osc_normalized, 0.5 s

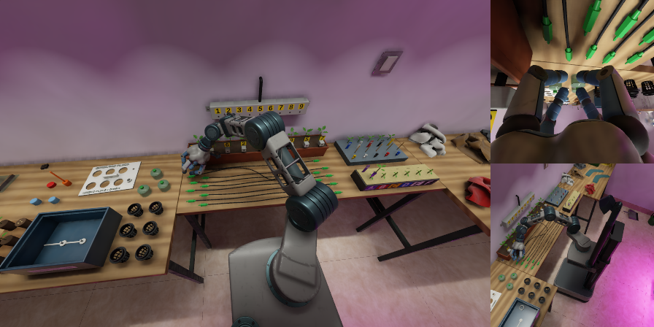R 559 364 79, -10 62 -78, -78 43 45, 29, tips 0 -24 157, 24 0 157, 0 24 157, -23 0 157. Base. Head -8 50. Camera 16 152 726, 64 -9 -77, -14 -99 0

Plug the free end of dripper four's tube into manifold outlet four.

[0.042, -0.012, -0.242, -0.016, 0.004, 0.001, 0.64, 0.000, 0.000, 0.000, 0.000, 0.000, 0.000, 0.000, 0.000, 0.000, 0.000, 0.000, 0.000, 0.000, 0.000, 0.000, 0.000, 0.000]
